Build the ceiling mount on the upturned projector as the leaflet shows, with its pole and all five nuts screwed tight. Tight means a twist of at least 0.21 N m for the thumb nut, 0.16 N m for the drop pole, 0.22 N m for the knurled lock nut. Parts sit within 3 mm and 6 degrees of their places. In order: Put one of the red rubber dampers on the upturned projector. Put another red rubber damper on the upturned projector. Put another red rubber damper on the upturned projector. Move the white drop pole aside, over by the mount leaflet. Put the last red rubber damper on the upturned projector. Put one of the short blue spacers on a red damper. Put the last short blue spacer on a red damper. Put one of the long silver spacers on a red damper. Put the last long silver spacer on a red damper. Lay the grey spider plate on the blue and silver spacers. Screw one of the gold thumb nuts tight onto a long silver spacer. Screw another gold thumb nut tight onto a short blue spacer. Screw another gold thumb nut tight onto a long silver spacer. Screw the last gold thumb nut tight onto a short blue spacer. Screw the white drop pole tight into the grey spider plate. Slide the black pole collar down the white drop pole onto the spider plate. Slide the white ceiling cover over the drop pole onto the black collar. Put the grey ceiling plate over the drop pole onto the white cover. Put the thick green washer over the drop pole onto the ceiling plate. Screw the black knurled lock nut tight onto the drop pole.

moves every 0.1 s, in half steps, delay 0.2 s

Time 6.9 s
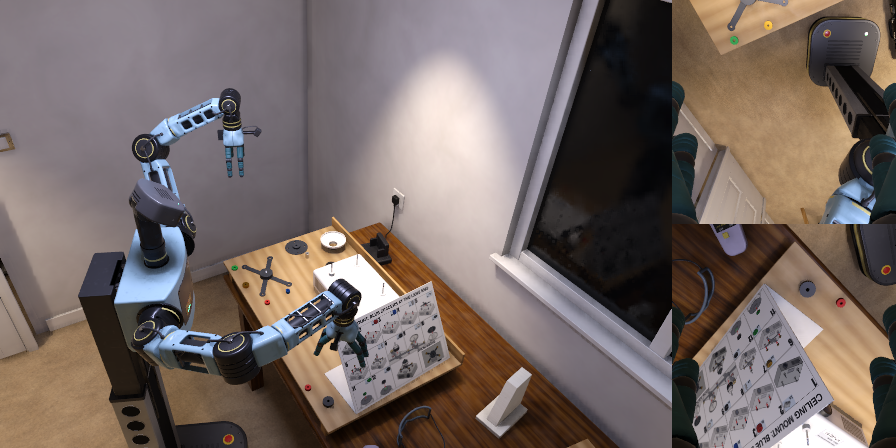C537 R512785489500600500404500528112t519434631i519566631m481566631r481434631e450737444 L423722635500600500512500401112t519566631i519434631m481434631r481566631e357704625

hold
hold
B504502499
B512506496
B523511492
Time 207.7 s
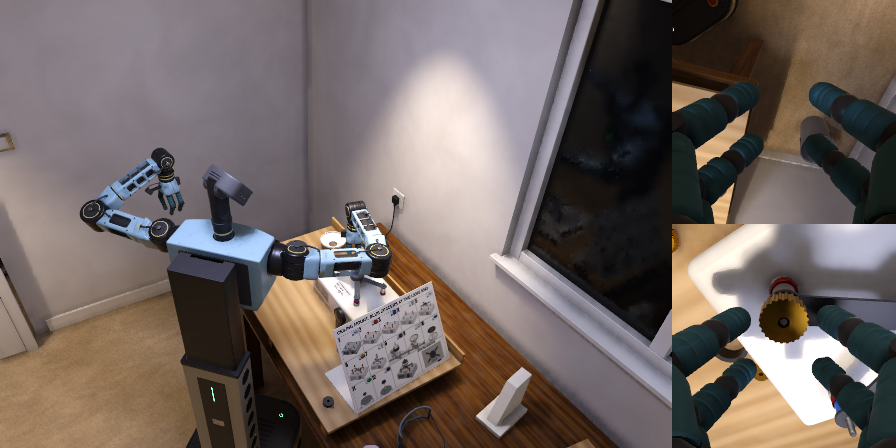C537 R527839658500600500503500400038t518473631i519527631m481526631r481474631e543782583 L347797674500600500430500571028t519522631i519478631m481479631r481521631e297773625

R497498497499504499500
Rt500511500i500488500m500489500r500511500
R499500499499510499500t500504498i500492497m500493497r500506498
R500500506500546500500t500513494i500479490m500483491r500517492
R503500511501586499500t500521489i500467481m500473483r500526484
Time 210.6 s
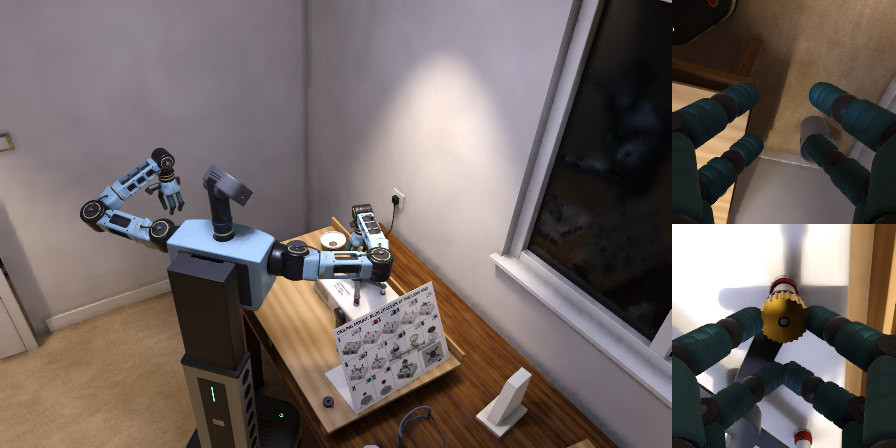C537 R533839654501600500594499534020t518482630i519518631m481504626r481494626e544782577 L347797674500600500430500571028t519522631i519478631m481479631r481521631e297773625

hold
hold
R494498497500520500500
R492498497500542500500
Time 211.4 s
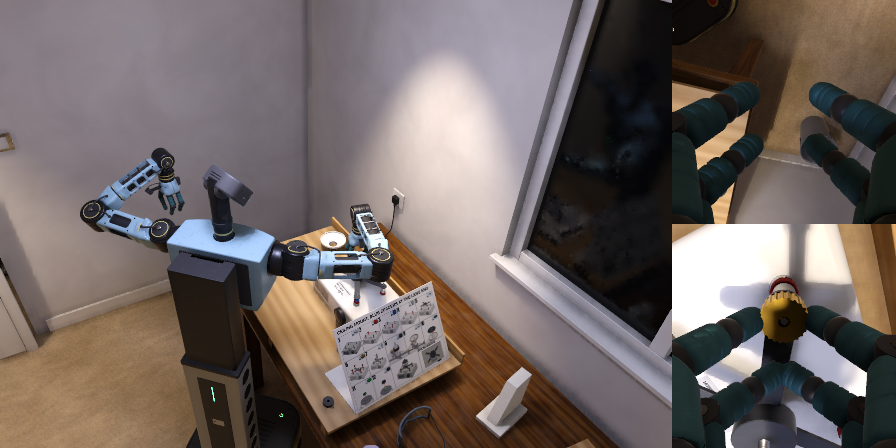C537 R532839653501600500600499507020t518482630i519518631m481504626r481494626e544783578 L348797674500600500430500571028t519522631i519478631m481479631r481521631e297773625

R489498500500566500500
R489498500500566500500t500523490i500464479
R489498503500566500500
R490498501500562500500
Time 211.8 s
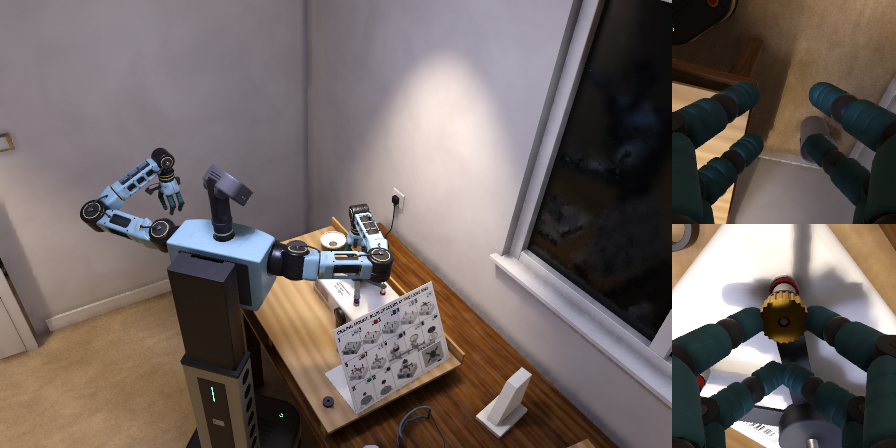C537 R531839654500600500596500472020t518482630i519518631m481504626r481494626e544783578 L347797674500600500430500571028t519522631i519478631m481479631r481521631e297773625

R493498501500544500500
hold
hold
hold
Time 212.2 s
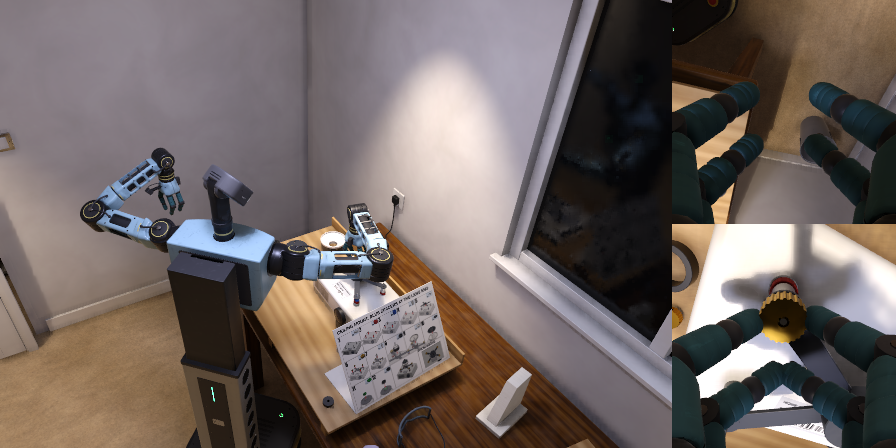C537 R529839654500600500581499442020t517482630i519518631m481504626r481494626e543784579 L347797674500600500430500571028t519522631i519478631m481479631r481521631e297773625

hold
R496498498500520500500
R494498500500536500500
R494498500500534500500t502523490i499464479
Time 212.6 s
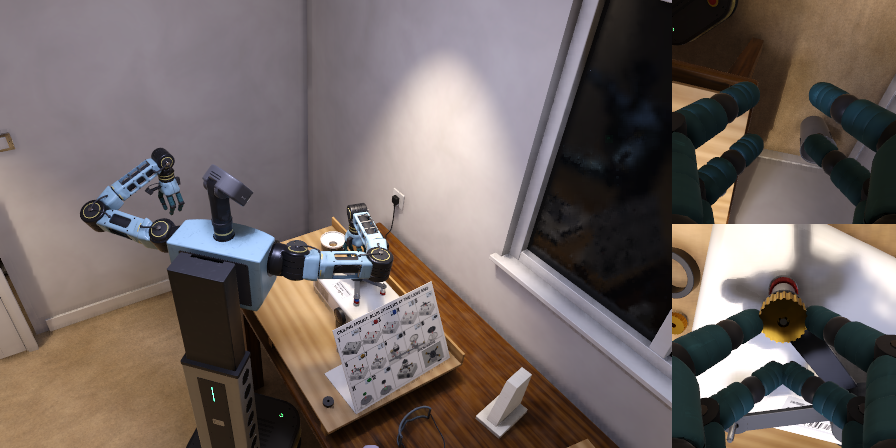C537 R529839654500600500579499439020t517482630i519518631m481504626r481494626e543784579 L347797674500600500430500571028t519522631i519478631m481479631r481521631e297773625

Ri499464479
Ri498464479
Ri498464479
Ri498464479
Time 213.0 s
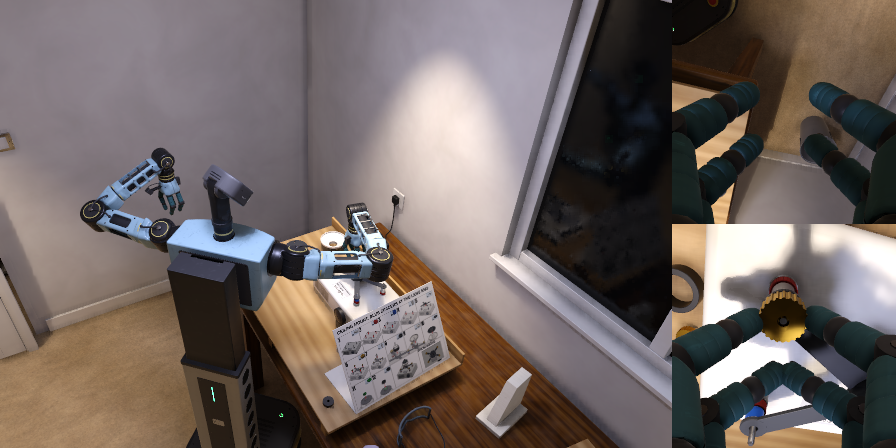C537 R528839655500600499569499428020t518482630i519518631m481504626r481494626e543784580 L347797674500600500430500571028t519522631i519478631m481479631r481521631e297773625

R499498499i498464478
Rt500512496i499480492m500490495r500511495
R499496499503502500500t499500500i500499500m500499500r500499500
Rt500498500i500502500m500502500r500498500
Rt501496500i500504500m500504500r500496500
R497484497t501491500i500507499m500514502r500489501
R492460497501496501500t501491500i500507499m500516503r500486503
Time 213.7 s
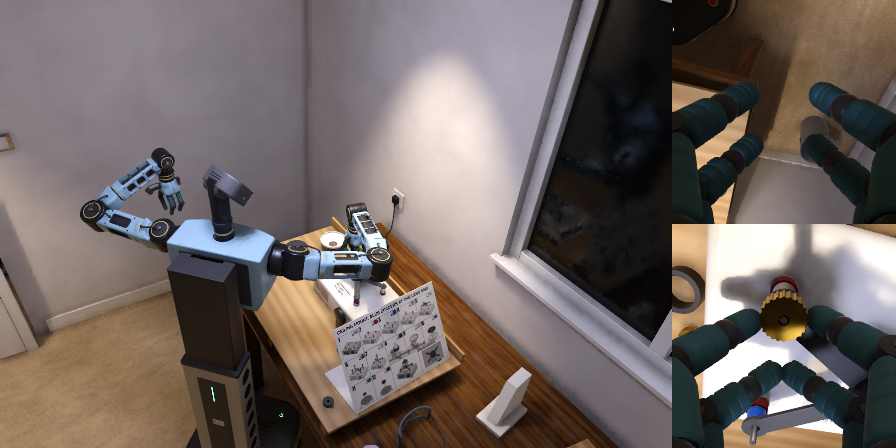C537 R528839655500600500569500427026t517479631i519521632m481506626r481491627e543784579 L347797674500600500430500571028t519522631i519478631m481479631r481521631e297773625

R465450495500486500500t500496501i500505500m500515504r500486504e501484504
R417460491500470500500i500502500m500511503r500490503
R372480487500454500500t500501500
R343502484500442500500m500504501r500496501
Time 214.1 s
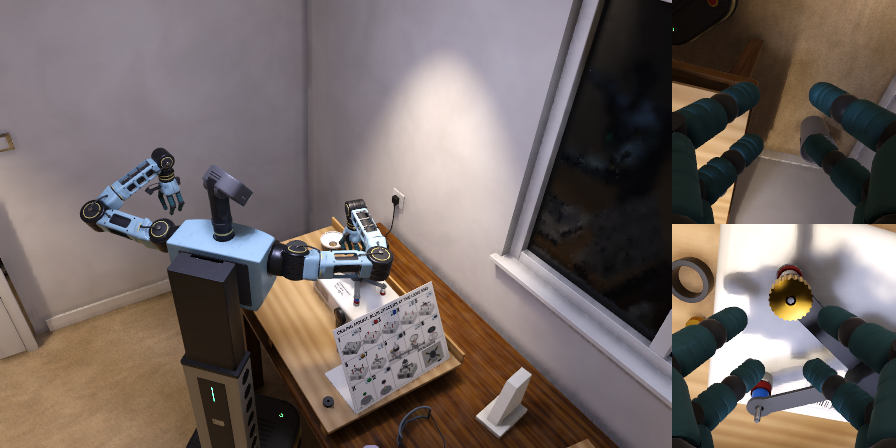C537 R525834655500600501571501430040t518471631i519528631m481522630r481478630e543783579 L348797674500600500430500571028t519522631i519478631m481479631r481521631e297773625

R332512484500432500500r500498500
R328520482499426501500
R328520482499420501500m500501500r500499500e466528591
R328522482499418501500e454524602
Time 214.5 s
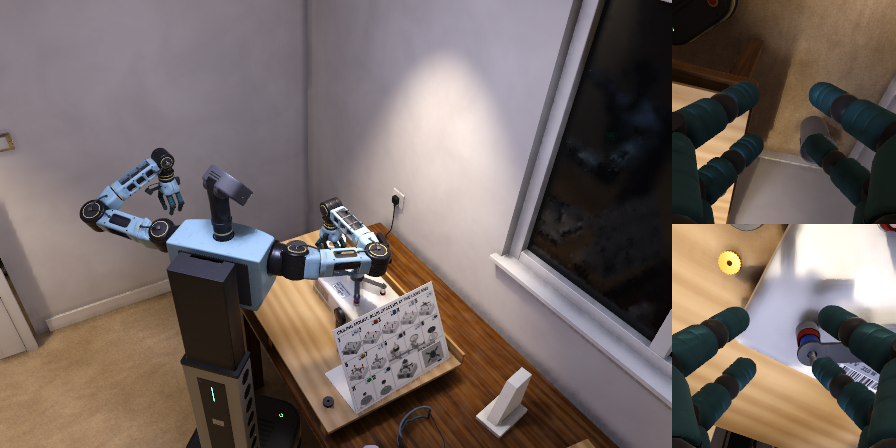C537 R501833653501600501590500456039t518472631i519528631m481527631r481473631e542784586 L347797674500600500430500571028t519522631i519478631m481479631r481521631e297773625

R328520482500416500500
R326522481500414500500
R326520481500414503500
R326520481500416503500
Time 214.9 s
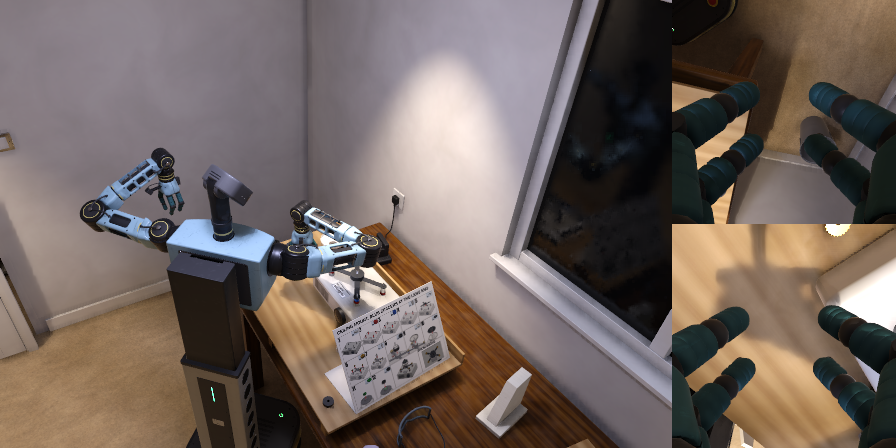C537 R473837650501600500600499500039t518472631i519528631m481527631r481473631e535788602 L347797674500600500430500571028t519522631i519478631m481479631r481521631e297773625

R328522482500420503500e383520604
R328528482501422501500e372516595
R339544483501428501500
R355568484501436501500
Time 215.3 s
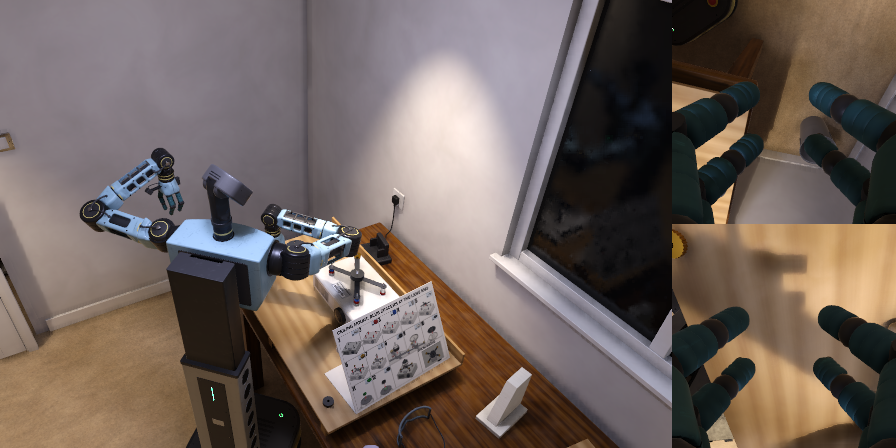C537 R445841648501600500589499545039t518472631i519528631m481527631r481473631e519793620 L347797674500600500430500571028t519522631i519478631m481479631r481521631e297773625

R390584486500448503500
R431588492501462504500
R468572495501476504500
R489544497
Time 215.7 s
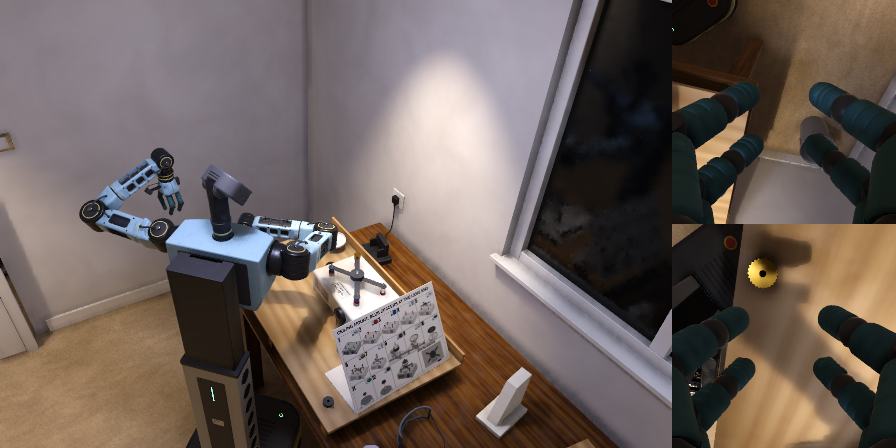C537 R423851646502600500569499573039t518472631i519528631m481527631r481473631e499797631 L347797674500600500430500571028t519522631i519478631m481479631r481521631e297773625

hold
hold
hold
hold
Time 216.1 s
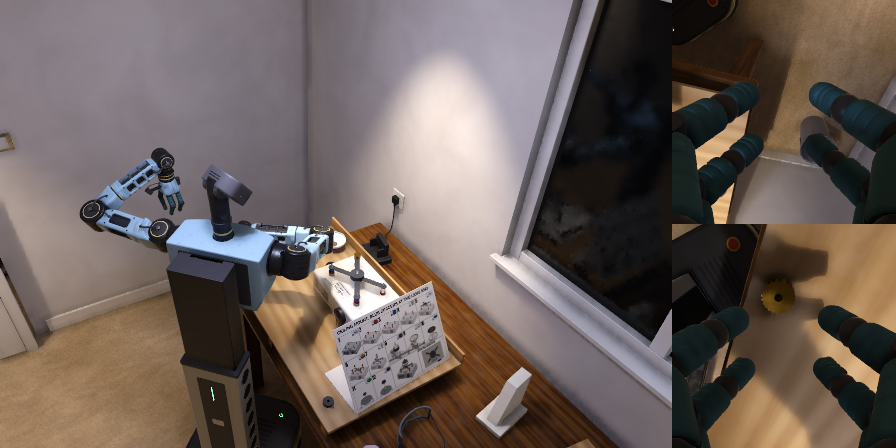C537 R420859646500600500563500578039t518472631i519528631m481527631r481473631e495801631 L347797674500600500430500572028t519522631i519478631m481479631r481521631e297773625

R503516494
R504534490500498500500
R506552489
R506562489e497520491
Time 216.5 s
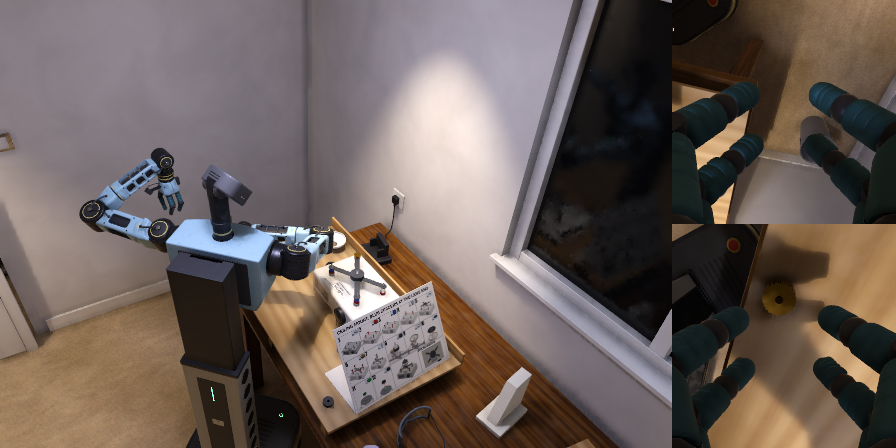C537 R420860645500600500563500578039t518472631i519528631m481527631r481473631e496801631 L347797674500600500430500571028t519522631i519478631m481479631r481521631e297773625

R503560492
R502552493
R502534496
hold
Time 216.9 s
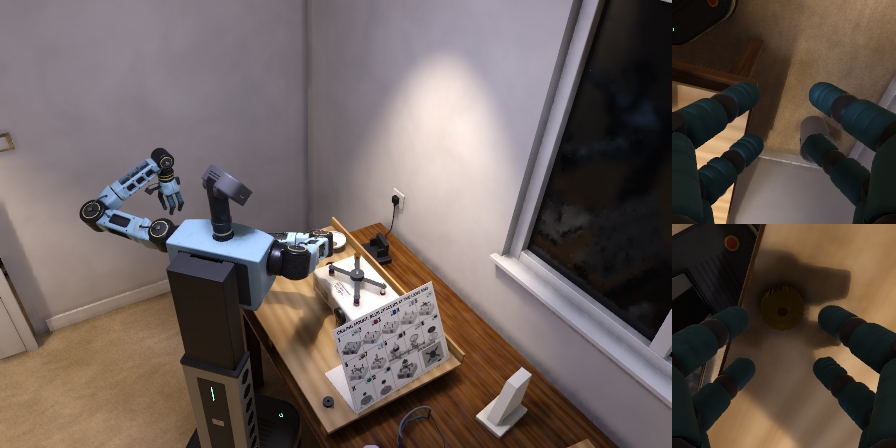C537 R421870644500600500562500578039t518472631i519528631m481527631r481473631e495804629 L347797674500600500430500571028t519522631i519478631m481479631r481521631e297773625

hold
hold
hold
Rt500505500i500494500m500494500r500506500
Rt500512500i500488500m500488500r500512500
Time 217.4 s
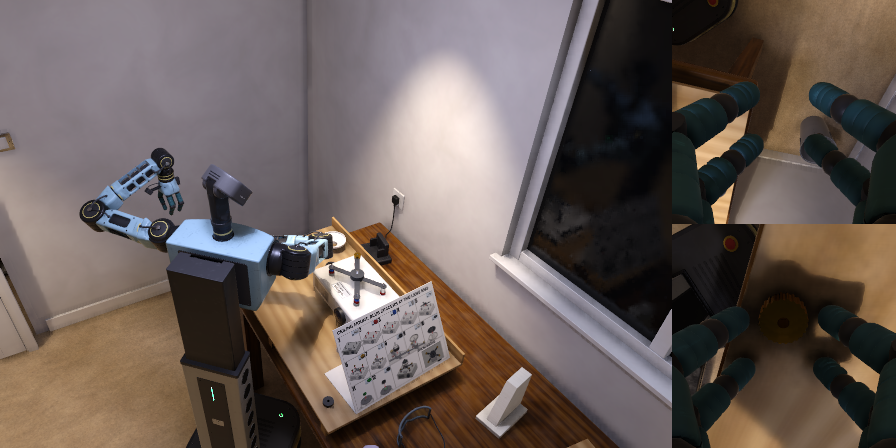C537 R421873644500600500562500578039t518472631i519528631m481527631r481473631e495806629 L347797674500600500430500571028t519522631i519478631m481479631r481521631e297773625

Ri500488500m500488500r500512500
Rt500503500i500497500m500498500r500502500
Rt500503498i500493497m500494497r500506497
Rt500509496i500484493m500487494r500513494
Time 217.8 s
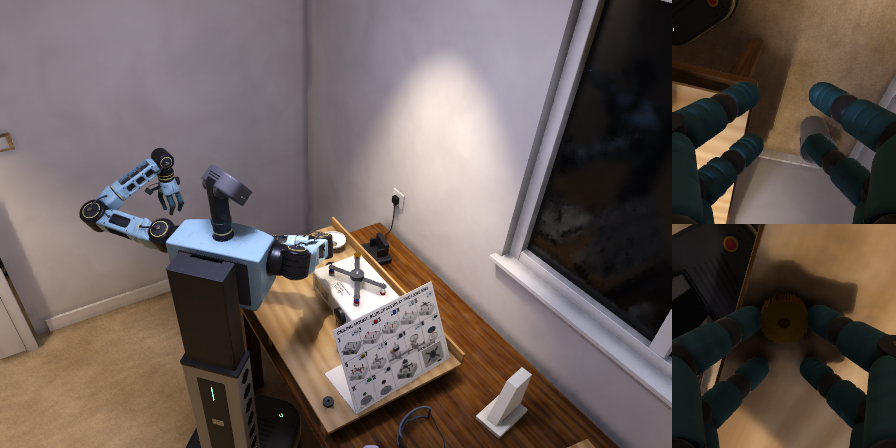C537 R421873644500600500562500578024t518481631i519520632m481517631r481483631e495806629 L347797674500600500430500571028t519522631i519478631m481479631r481521631e297773625

Rt500514494i500477490m500480491r500520491
Ri500479491m500485493r500515493
Rt500515495i500478491m500490496r500510496
Ri500477491
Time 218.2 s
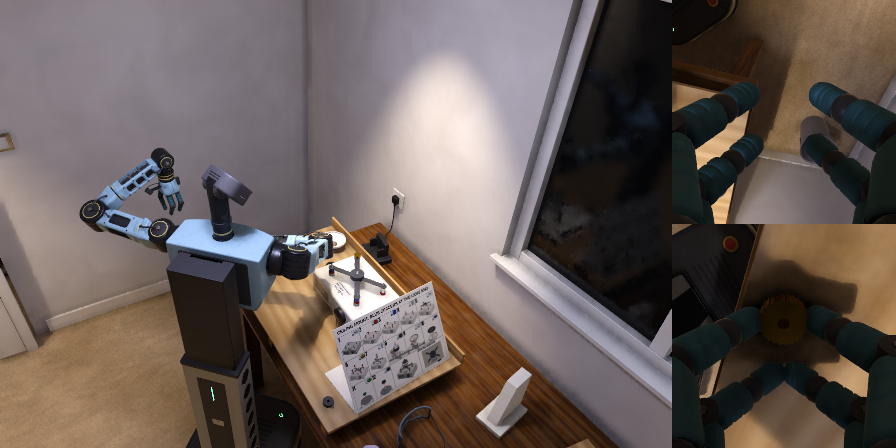C537 R421873644500600500562500578021t518481630i519519631m481506626r481494626e495806629 L347797674500600500430500571028t519522631i519478631m481479631r481521631e297773625

hold
hold
hold
R504474499500490500500
R511448497500474500500
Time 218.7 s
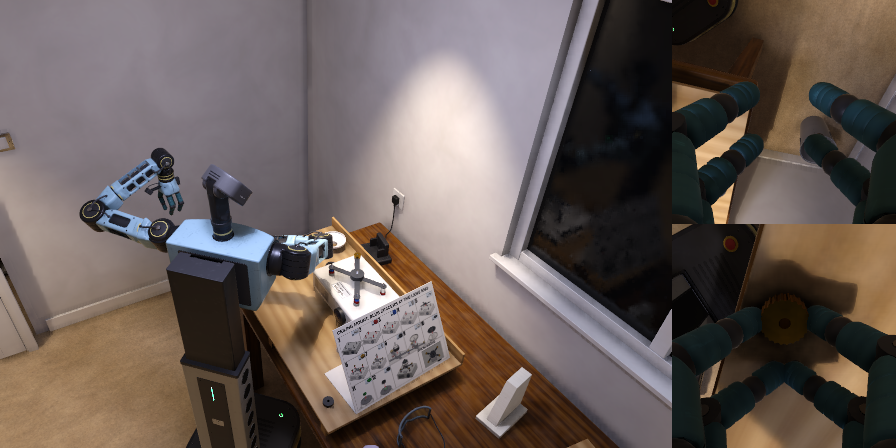C537 R421873644500600500562500578021t518482630i519519631m481506627r481494627e495806629 L347797674500600500430500571028t519522631i519478631m481479631r481521631e297773625

R534428498500444500500
R560426496500414500500
R579432496500392500500e575434492
R588444493500380500500e581432483
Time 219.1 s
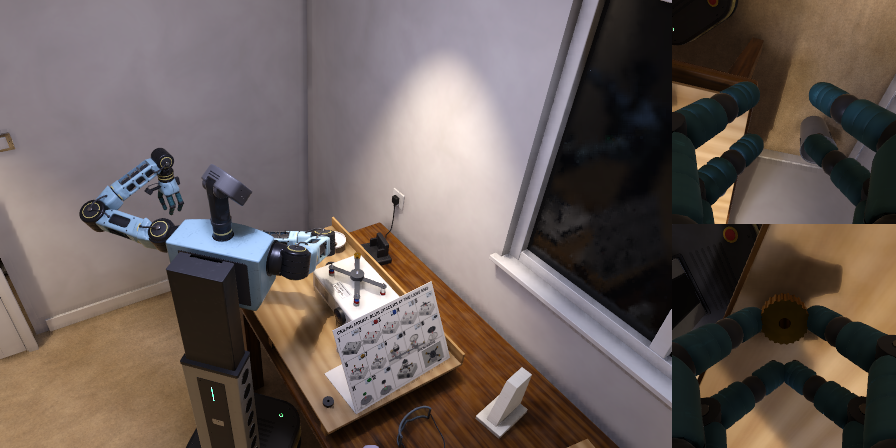C537 R424865644500600500547500588021t518482630i519519631m481506627r481494627e497803629 L347797674500600500430500571028t519522631i519478631m481479631r481521631e297773625

R588452493499376499500
R585458493499376499500
R582460496500376497500
R579462496500376497500
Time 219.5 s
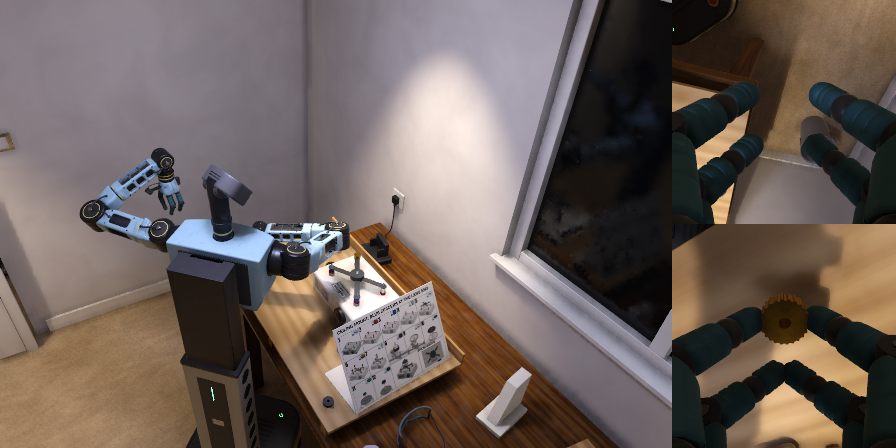C537 R437856643499600501483499599021t518482630i519519631m481506627r481494627e510792627 L347797674500600500430500571028t519522631i519478631m481479631r481521631e297773625

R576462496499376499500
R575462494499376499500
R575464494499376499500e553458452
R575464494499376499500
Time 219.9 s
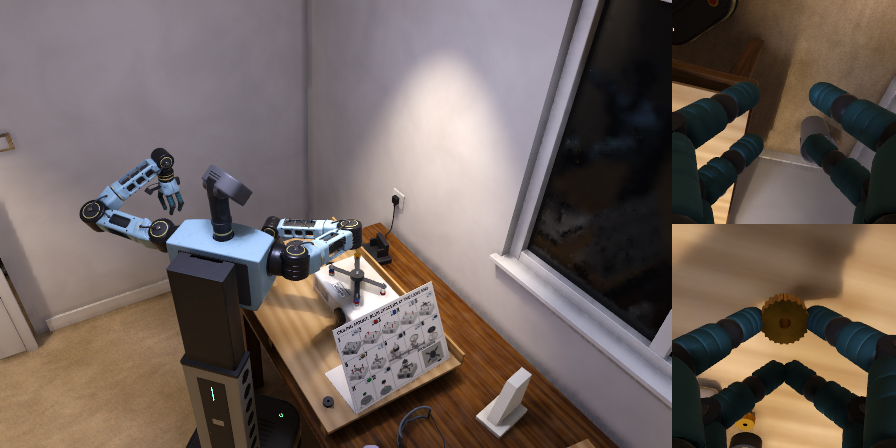C537 R450850643499600501424499565021t518482630i519519631m481506627r481494627e521785621 L347797674500600500430500571028t519522631i519478631m481479631r481521631e297773625

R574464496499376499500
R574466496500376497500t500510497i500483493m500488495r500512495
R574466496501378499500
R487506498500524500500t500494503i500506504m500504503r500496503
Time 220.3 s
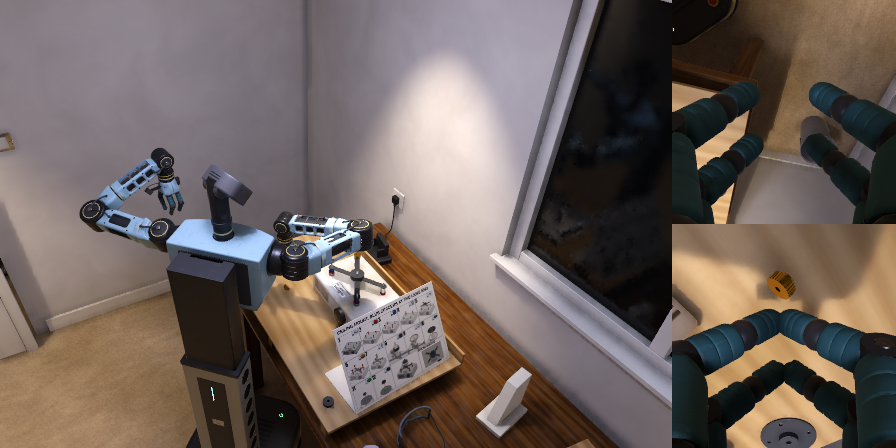C537 R462844643499600500400499502000t518492627i519504626m481506627r481494627e530779612 L347797674500600500430500571028t519522631i519478631m481479631r481521631e297773625

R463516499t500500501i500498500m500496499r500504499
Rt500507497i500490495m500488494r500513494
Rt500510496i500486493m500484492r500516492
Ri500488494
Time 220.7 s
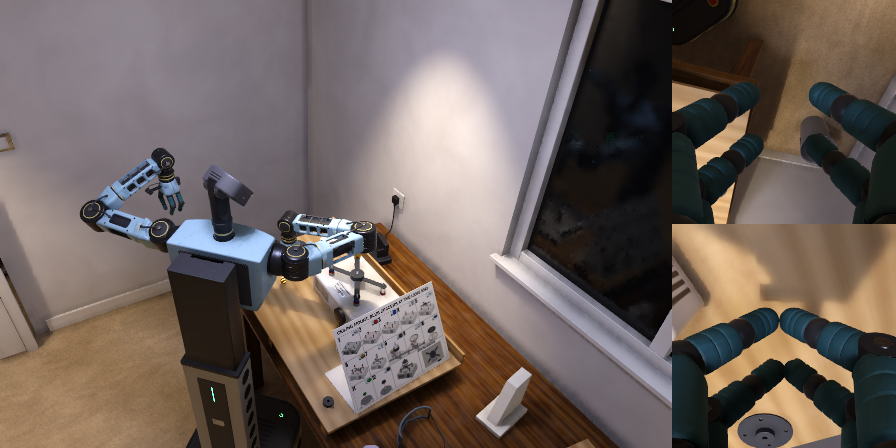C537 R463844643500600500400500496000t518490629i519505628m481506628r481494628e532778609 L348797674500600500430500571028t519522631i519478631m481479631r481521631e297773625

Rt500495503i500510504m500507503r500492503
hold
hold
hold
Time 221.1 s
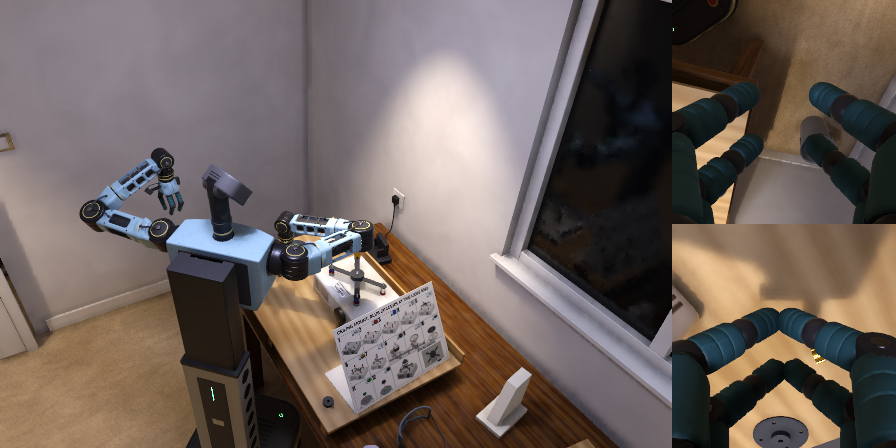C537 R461844643500600500400500504000t518490630i519506629m481508629r481492629e531779611 L347797674500600500430500571028t519522631i519478631m481479631r481521631e297773625

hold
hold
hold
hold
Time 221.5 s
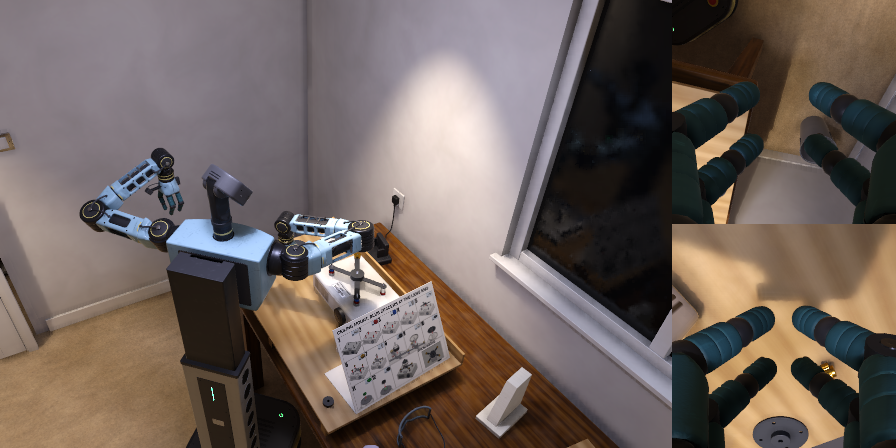C537 R461844643500600500400500504009t518487631i519513631m481512631r481487631e531779611 L347797674500600500430500571028t519522631i519478631m481479631r481521631e297773625

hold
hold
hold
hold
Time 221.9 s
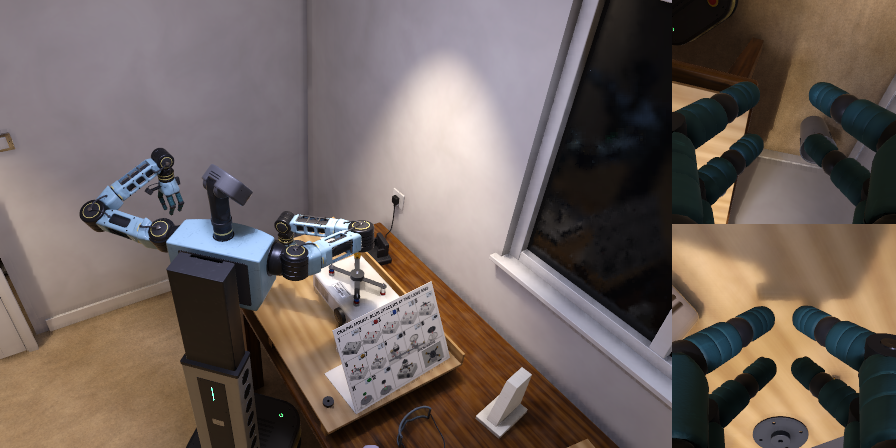C537 R461844643500600500400500504010t518487631i519513631m481512631r481487631e531779611 L347797674500600500430500571028t519522631i519478631m481479631r481521631e297773625

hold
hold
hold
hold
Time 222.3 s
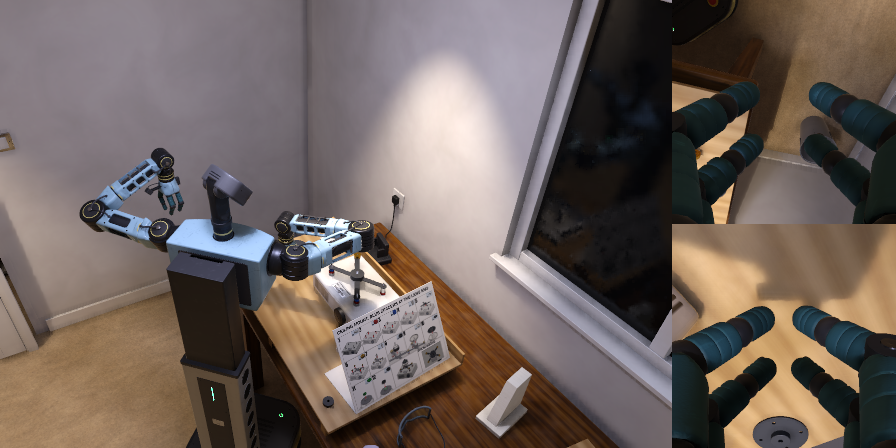C537 R461844643500600500400500504010t518487631i519513631m481512631r481487631e531779611 L347797674500600500430500571028t519522631i519478631m481479631r481521631e297773625

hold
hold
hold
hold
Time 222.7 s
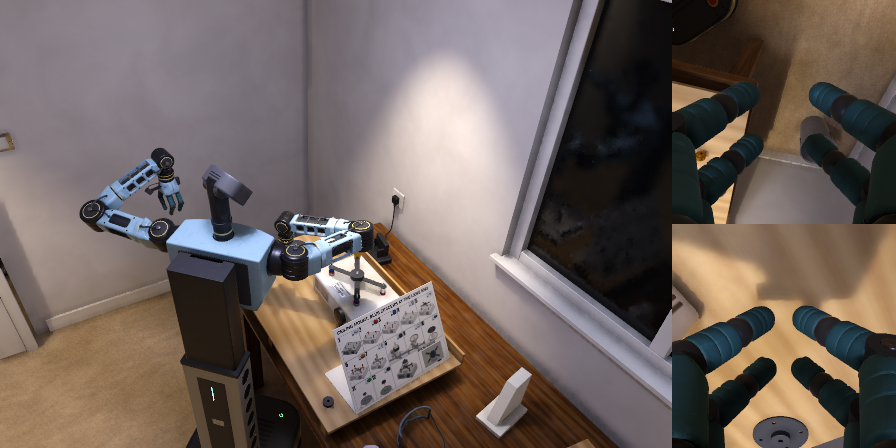C537 R461844643500600500400500504010t518487631i519513631m481512631r481487631e531779611 L347797674500600500430500571028t519522631i519478631m481479631r481521631e297773625

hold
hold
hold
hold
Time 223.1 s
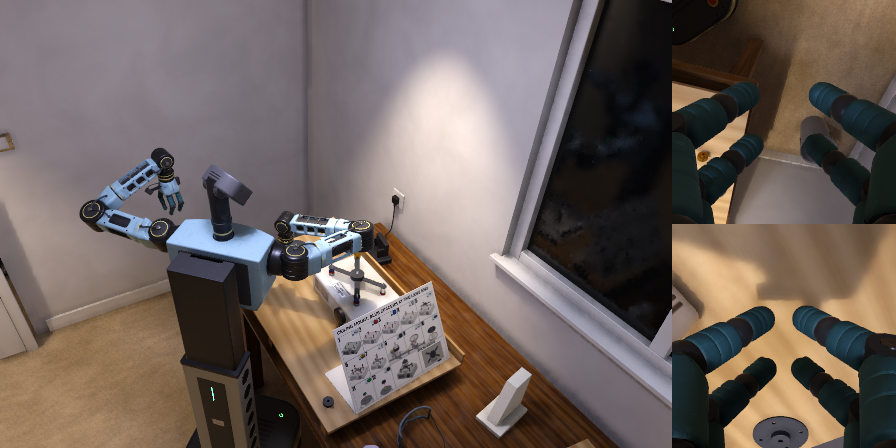C537 R461844643500600500400500504010t518487631i519513631m481512631r481487631e531779611 L347797674500600500430500571028t519522631i519478631m481479631r481521631e297773625

R491504520t500494500i500506500m500506500r500494500
R479508545t500485500i500515500m500515500r500485500
R464512581e448502558
R453516607
R444520626
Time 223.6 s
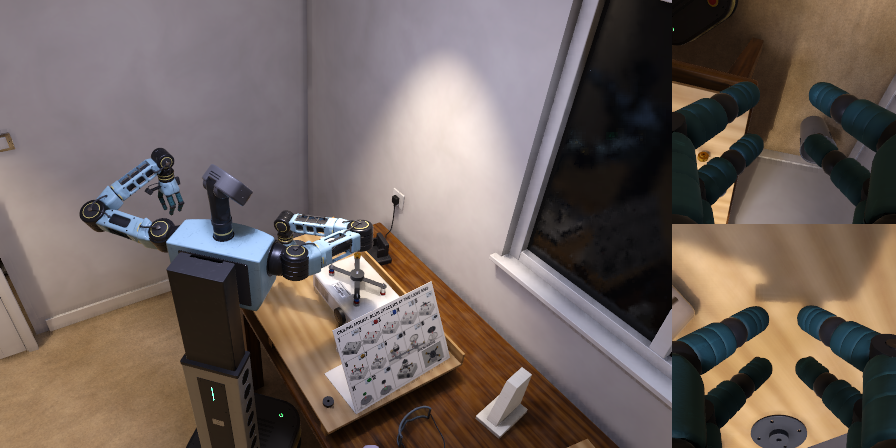C537 R460845645500600500400500504021t518481631i519518631m481518631r481482631e529780613 L347797674500600500430500571028t519522631i519478631m481479631r481521631e297773625

R439520636
R438520640
R438522640
R439526633
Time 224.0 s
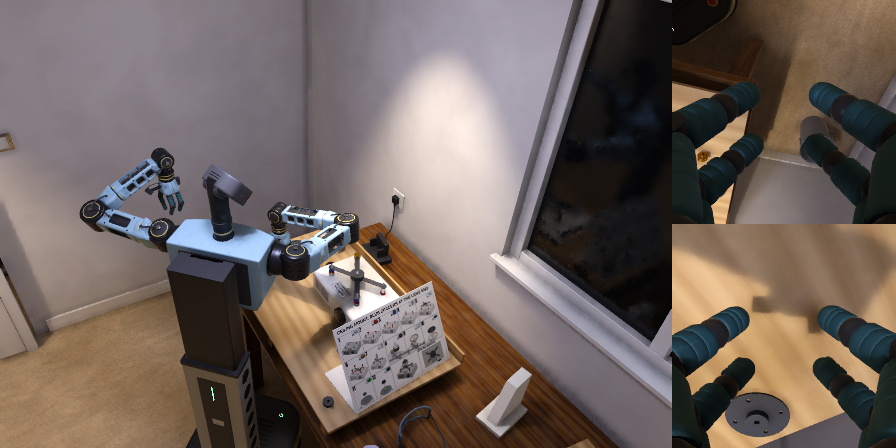C537 R452848665500600499400500503039t518472631i519528631m481527631r481472631e516781625 L347797674500600500430500571028t519522631i519478631m481479631r481521631e297773625

R444532623
R459542590
R475550555
R490538524
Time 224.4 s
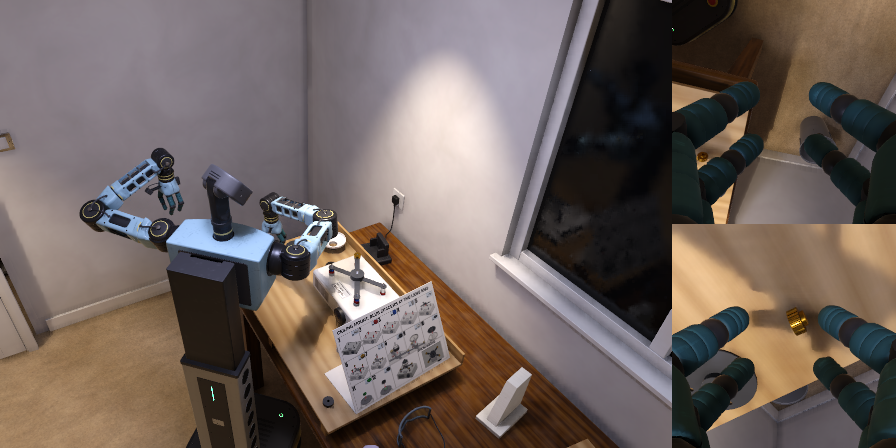C537 R442852687500600498400500504039t518472631i519528631m481527631r481472631e496785635 L347797674500600500430500571028t519522631i519478631m481479631r481521631e297773625

R498522507
R503508500
hold
hold
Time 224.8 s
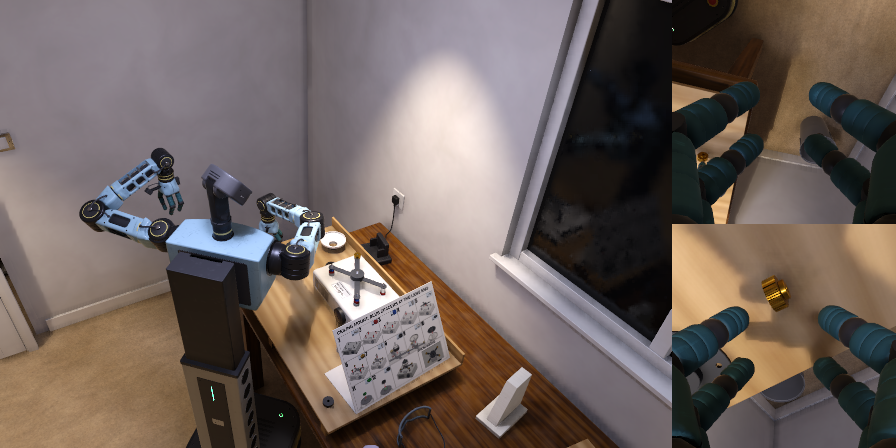C537 R438858694500600499400500504039t518472631i519528631m481527631r481472631e487789636 L347797674500600500430500571028t519522631i519478631m481479631r481521631e297773625

hold
R504514499500498500500e493500501
R507532499
R507550499500496500500
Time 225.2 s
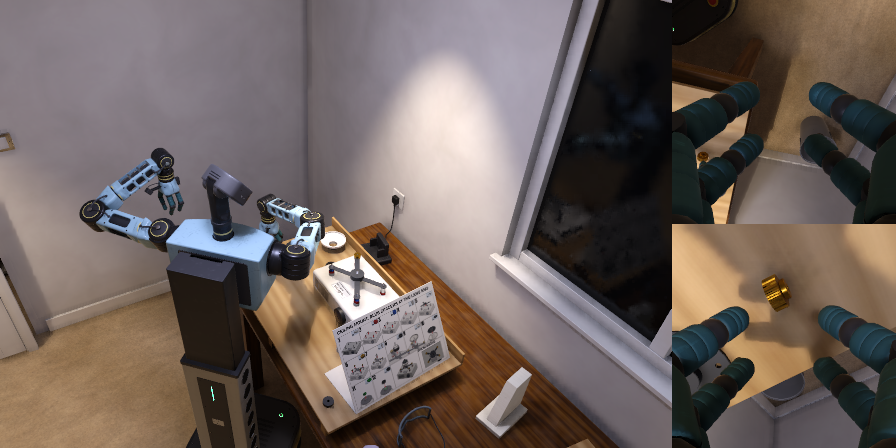C537 R438859694500600500400500503039t518472631i519528631m481527631r481472631e487789636 L347797674500600500430500571028t519522631i519478631m481479631r481521631e297773625

R506560497500496500500
R506558497
R504552496
R503534497
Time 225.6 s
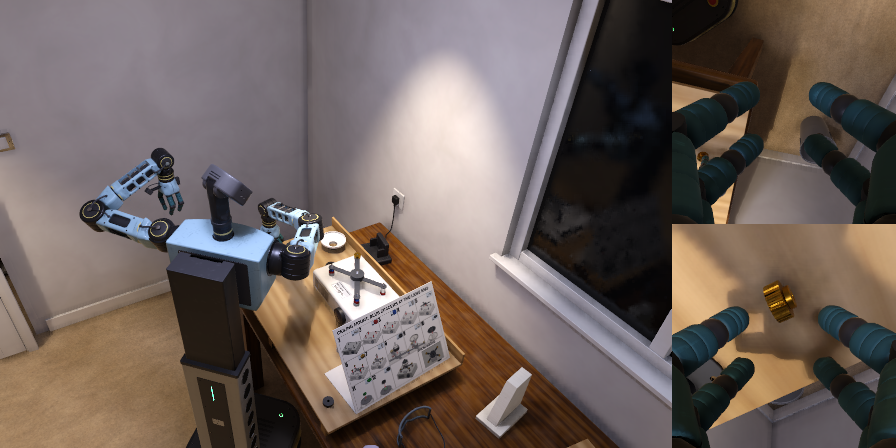C537 R439866695500600500400500502039t518472631i519528631m481527631r481472631e485791636 L347797674500600500430500571028t519522631i519478631m481479631r481521631e297773625

hold
hold
hold
hold
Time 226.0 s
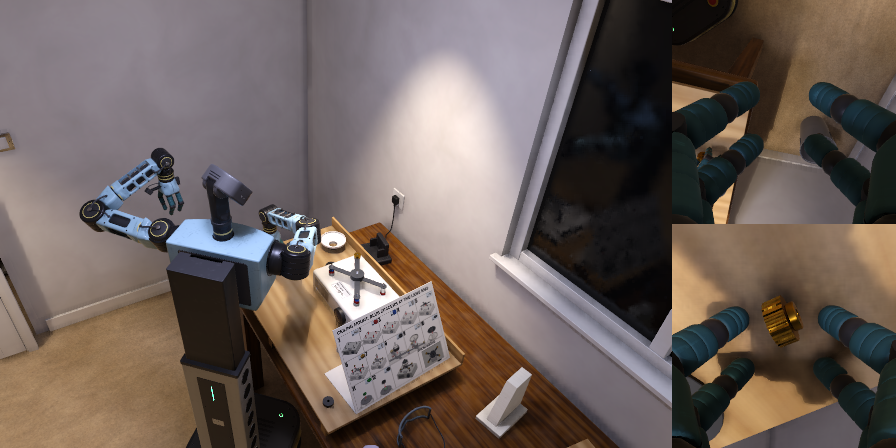C537 R440873695500600500400500501039t518472631i519528631m481527631r481472631e483795635 L347797674500600500430500571028t519522631i519478631m481479631r481521631e297773625

Rt500506500i500494500m500494500r500506500
Rt500512500i500488500m500488500r500512500
Rt500512500i500488500m500488500r500512500
Rt500503500i500497500m500498500r500503500
Rt500505498i500492497m500492497r500508497
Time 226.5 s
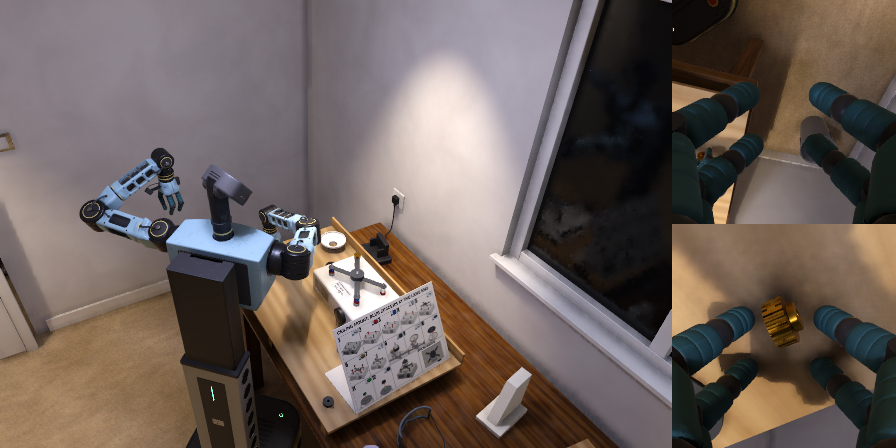C537 R440873695500600500400500501029t518478631i519523631m481523631r481477631e483795635 L347797674500600500430500571028t519522631i519478631m481479631r481521631e297773625

Rt500511496i500484494m500484494r500516494
Rt500516494i500477490m500476490r500523490
Ri500481492m500482492
Rt500511496i500484494m500491496r500509496
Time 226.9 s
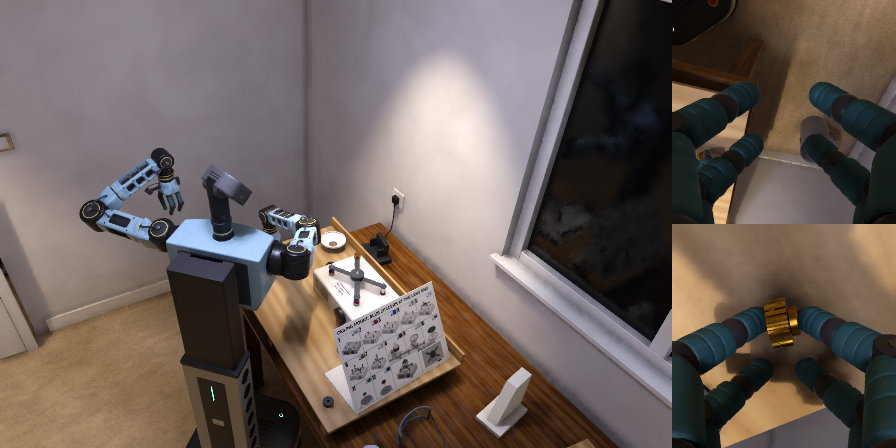C537 R440873695500600500400500501012t518486630i519514629m481512629r481488629e483795635 L347797674500600500430500571028t519522631i519478631m481479631r481521631e297773625

Rt500505499i500492498m500498500r500502500
Rt500503499i500494498m500501501r500499501
Ri500494498
Rt500503499i500495498m500501500r500499500
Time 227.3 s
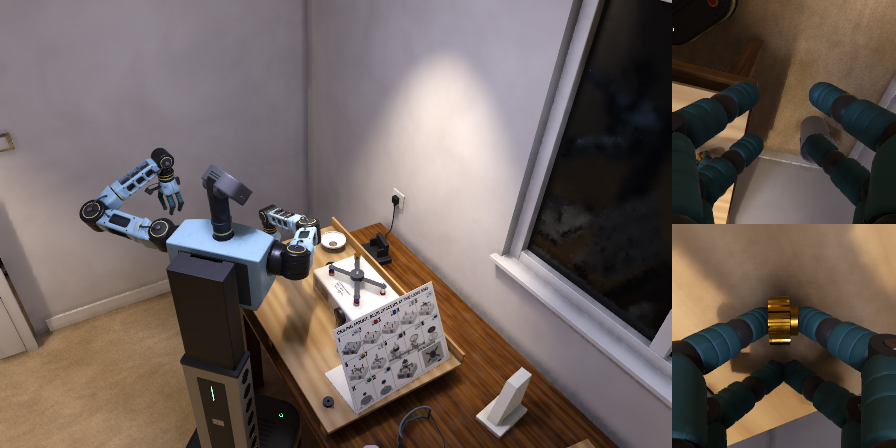C537 R440873695500600500400500501009t518487630i519513630m481506628r481494627e483795635 L347797674500600500430500571028t519522631i519478631m481479631r481521631e297773625

Rm500501500r500499500
Rt500503499
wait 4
Rt500501499i500497499
Rt500501500i500501500
Rt500498500i500502500m500502500r500498500
Rt500496500i500504500m500505500r500495500
Rt500489500i500511500m500513501r500487501
Rt500488501i500512501m500516502r500485502
Rm500513502r500487502
Rm500509502
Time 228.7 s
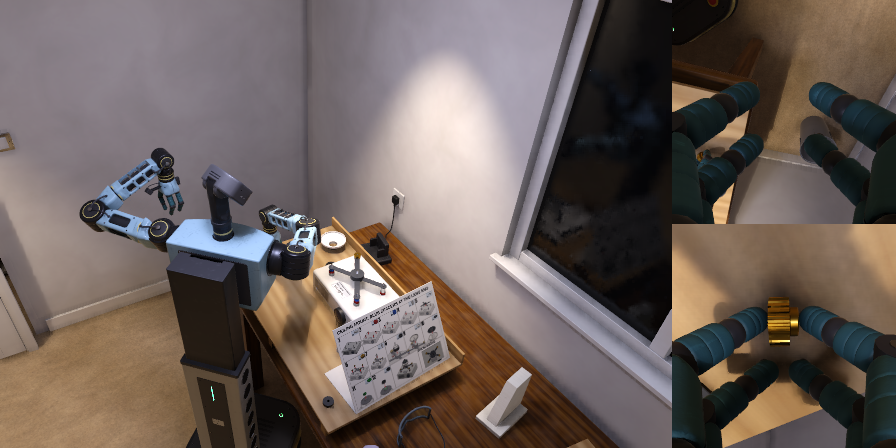C537 R440873695500600500400500501021t518481630i519518630m481513629r481487629e483795635 L347797674500600500430500571028t519522631i519478631m481479631r481521631e297773625

Rm500505501r500495501
hold
R500484497
R499456496
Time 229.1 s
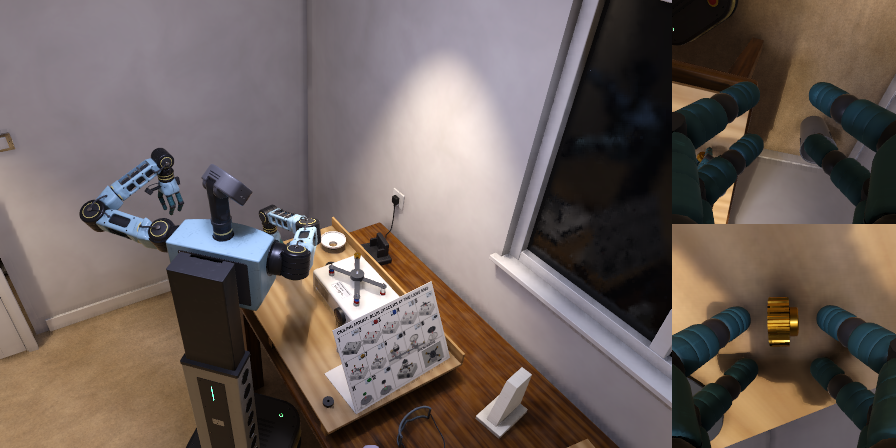C537 R440873695500600500400500501038t518473631i519527631m481526631r481474631e483795635 L347797674500600500430500571028t519522631i519478631m481479631r481521631e297773625

R496432496
R496420496
R496432496
R499456496
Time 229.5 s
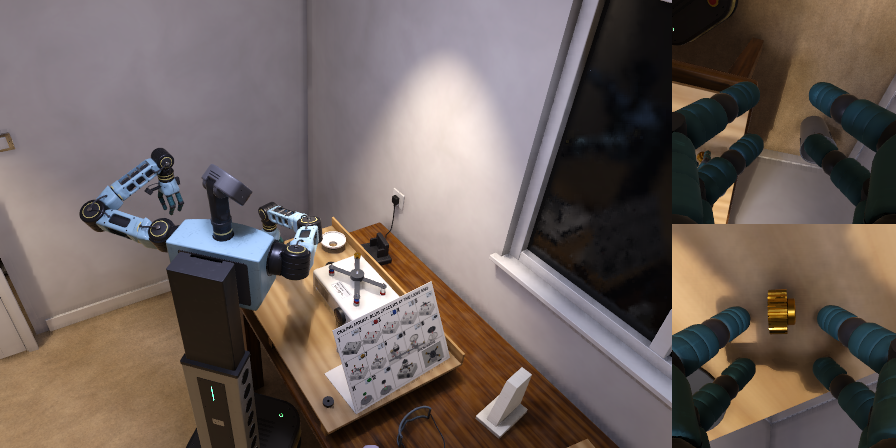C537 R439868694500600500400500501038t518473631i519527631m481527631r481473631e485793636 L347797674500600500430500571028t519522631i519478631m481479631r481521631e297773625

hold
hold
hold
hold
